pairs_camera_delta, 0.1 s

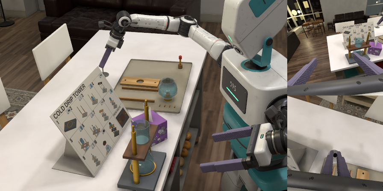R -200 -152 1898, -43 75 51, 10 -52 85, 12. L 190 158 1093, -82 21 53, 37 -50 78, 128. Base. Camera 1055, -4 -86 -52

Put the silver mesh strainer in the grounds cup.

R: position x=-27 y=-15 z=-43 rotation rx=+0.2 ry=+1.3 rz=+0.8 grip=-12 | L: position x=+0 y=+0 z=+0 rotation rx=+0.0 ry=-0.1 rz=+0.1
